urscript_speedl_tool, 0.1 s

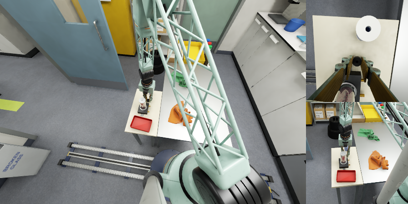R -47 842 545, 0 100 0, 97 0 -23, 29. Camera 870, 0 85 52, 100 0 0

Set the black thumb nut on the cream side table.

speedl(in_tool([0.000, 0.000, 0.004, 0.00, 0.00, 0.00]), a=5)
rq_move(180)
